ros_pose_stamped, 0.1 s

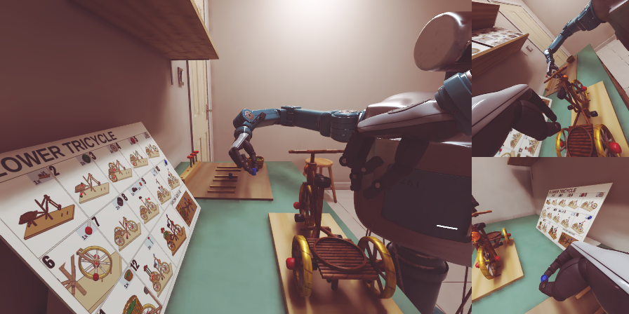R 404 -422 905, 3 69 -73, 99 -12 -7, 3, tips 15 33 124, 16 57 126, 7 44 63. L 577 -65 996, 0 -26 -97, 26 93 -25, 0, tips 15 -37 124, 16 -57 126, 6 -44 74. Base. Camera 923 10 1121, -69 -67 -25, -69 72 -1
right_pose: {position: {x: 0.4041, y: -0.4223, z: 0.9046}, orientation: {x: -0.703, y: -0.608, z: -0.255, w: 0.268}}
right_gripper: {position: 0.0027}
right_thumb: {thumb_x: 0.0148, thumb_y: 0.0327, thumb_z: 0.1238}
right_index: {index_x: 0.0163, index_y: 0.0568, index_z: 0.1255}
right_middle: {middle_x: 0.0066, middle_y: 0.0440, middle_z: 0.0633}
left_pose: {position: {x: 0.5772, y: -0.0654, z: 0.9956}, orientation: {x: 0.128, y: 0.983, z: -0.127, w: 0.019}}
left_gripper: {position: 0.0000}
left_thumb: {thumb_x: 0.0154, thumb_y: -0.0368, thumb_z: 0.1242}
left_index: {index_x: 0.0159, index_y: -0.0565, index_z: 0.1259}
left_middle: {middle_x: 0.0062, middle_y: -0.0435, middle_z: 0.0742}
base: {forward: 0.0000, left: 0.0000, turn_left: 0.000}

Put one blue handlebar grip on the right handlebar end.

right_pose: {position: {x: 0.4126, y: -0.3925, z: 0.9220}, orientation: {x: -0.645, y: -0.660, z: -0.242, w: 0.299}}
right_gripper: {position: 0.0000}
right_thumb: {thumb_x: 0.0163, thumb_y: 0.0451, thumb_z: 0.1200}
right_index: {index_x: 0.0178, index_y: 0.0455, index_z: 0.1215}
right_middle: {middle_x: 0.0065, middle_y: 0.0439, middle_z: 0.0631}
left_pose: {position: {x: 0.5771, y: -0.0654, z: 0.9957}, orientation: {x: 0.128, y: 0.983, z: -0.128, w: 0.019}}
left_thumb: {thumb_x: 0.0153, thumb_y: -0.0369, thumb_z: 0.1242}
left_index: {index_x: 0.0154, index_y: -0.0565, index_z: 0.1253}
left_middle: {middle_x: 0.0062, middle_y: -0.0436, middle_z: 0.0736}
base: {forward: 0.0001, left: 0.0001, turn_left: 0.000}
